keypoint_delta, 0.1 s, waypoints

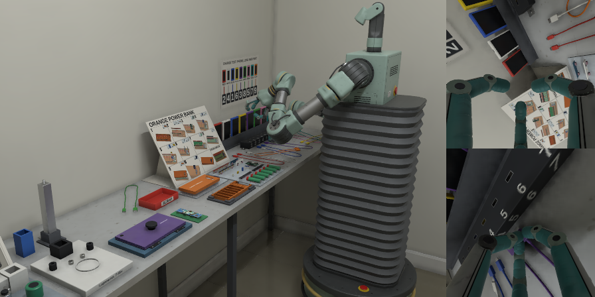R 267 658 2357, -55 80 25, 72 60 -34, 2, tips 0 -3 144, 12 4 146, -11 4 146. L 136 442 2073, -62 68 39, 57 73 -37, 36, tips 0 26 132, 23 -13 132, -23 -13 132. Base. Camera 679, 0 29 96, 100 0 0

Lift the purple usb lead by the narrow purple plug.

R527501485506503500499497504t500503498i489497494m512496494 L501500500502503498497496502t500500500i500499500m500499500 B500500500
